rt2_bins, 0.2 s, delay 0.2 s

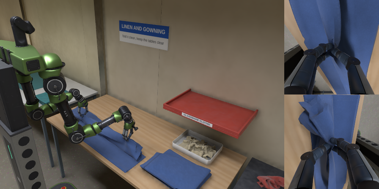R 474 -390 135, -22 0 -98, -98 -4 21, 0, tips 0 -9 146, 12 4 147, -12 5 147. L 470 180 106, -11 0 -99, 91 -40 -10, 0, tips 0 6 146, 12 -5 148, -12 -5 147. Base. Camera -414 -1325 1107, 67 60 -43, 67 -74 1

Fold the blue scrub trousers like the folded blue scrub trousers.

0 144 128 131 128 123 127 254 128 128 128 128 128 128 128 128 128 130 128 131 128 123 127 255 128 128 128 128 128 128 128 128 128 128 128 128
